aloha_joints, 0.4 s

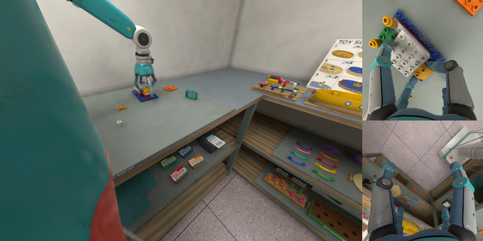R joints 72 73 -47 98 -83 108 133, 456 -360 300, 0 0 -100, 1 100 0, 126, tips 0 -73 123, 72 0 123, 0 72 123, -72 0 123. L joints 52 96 -82 89 -89 57 2, 361 642 64, 1 17 -99, 100 -8 -1, 31, tips 0 22 121, 75 0 122, 0 -23 122, -75 0 122. Torso joints 463. Base. Head 52 34. Camera 131 69 274, 51 65 -57, 78 -62 0
[0.900, 1.679, -1.431, 1.552, -1.549, 1.001, 0.043, 0.25, 0.000, 0.022, 0.121, 0.075, 0.000, 0.122, 0.000, -0.023, 0.122, -0.075, 0.000, 0.122, 1.263, 1.269, -0.817, 1.717, -1.452, 1.877, 2.328, 1.00, 0.000, -0.073, 0.123, 0.072, 0.000, 0.123, 0.000, 0.072, 0.123, -0.072, 0.000, 0.123, 0.463, 0.000, 0.000, 0.000, 0.901, 0.602]

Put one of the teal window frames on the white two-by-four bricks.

[0.915, 1.700, -1.418, 1.566, -1.539, 1.030, 0.035, 0.30, 0.000, 0.027, 0.122, 0.079, 0.000, 0.120, 0.000, -0.029, 0.122, -0.079, 0.000, 0.120, 1.262, 1.269, -0.817, 1.717, -1.452, 1.877, 2.328, 1.00, 0.000, -0.073, 0.123, 0.072, 0.000, 0.123, 0.000, 0.072, 0.123, -0.072, 0.000, 0.123, 0.463, 0.000, 0.000, 0.000, 0.899, 0.602]
